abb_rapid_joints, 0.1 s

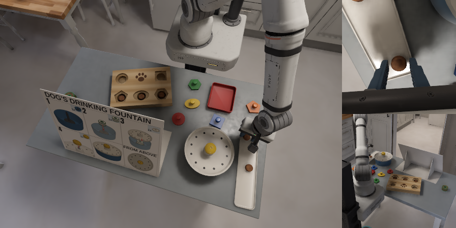R joints -38 39 107 0 34 49, 466 321 23, -1 -1 -100, -18 -98 1, 36. Torso joints 539. Base. Camera 720 103 761, -34 -14 -93, -28 96 -5
MoveAbsJ [-38.4,39.5,106.9,-0.2,34.2,49.0], vmax, fine, tool0;
g_MoveTo 36.0;
Set_torso [538.7];
Set_base [0.0,0.0,0.0];

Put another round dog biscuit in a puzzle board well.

MoveAbsJ [-38.4,39.4,106.8,-0.2,34.3,48.9], vmax, fine, tool0;
g_MoveTo 32.0;
